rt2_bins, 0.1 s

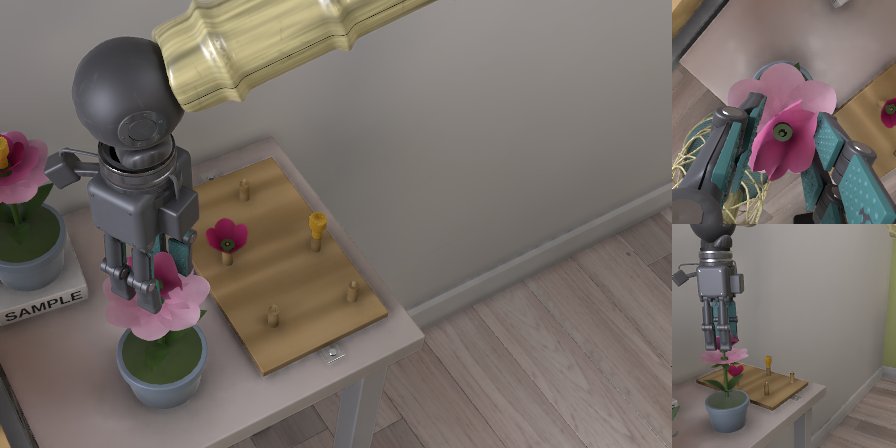R 637 -14 189, 0 0 -100, 19 -98 0, 40. Camera 188 337 951, 36 -52 -77, -77 -64 7

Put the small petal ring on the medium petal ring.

0 128 128 125 128 128 128 164
